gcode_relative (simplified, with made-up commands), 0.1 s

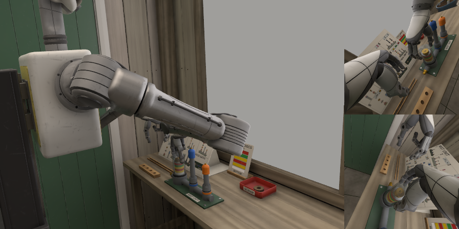R 518 115 127, 1 -2 -100, 30 96 -1, 60, tips 12 12 134, 25 89 135, 7 89 135, -11 43 71. L 499 266 182, 5 -3 -100, -87 50 -5, 59, tips 12 -13 134, 26 -88 135, 7 -88 136, -11 -44 71. Base. Camera -111 -901 585, 50 84 -21, 85 -53 -7

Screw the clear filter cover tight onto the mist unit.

T1 G91 G1 X0.5 Y-0.6 Z-0.1 A-0.1 B-0.2 C10.2 S60.5
